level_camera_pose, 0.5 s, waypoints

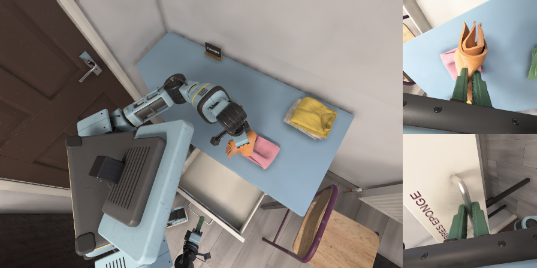R -107 1034 -30, 30 45 84, -27 89 -38, 11. L 80 722 271, 21 98 2, -31 5 95, 9. Base. Camera 1746, -10 92 38, 99 10 0
R473758243530545584473589462011 L520680318521598502469505595009 B500500500

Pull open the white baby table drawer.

R473758242530545584473589462034 L520680318521598502470505595007
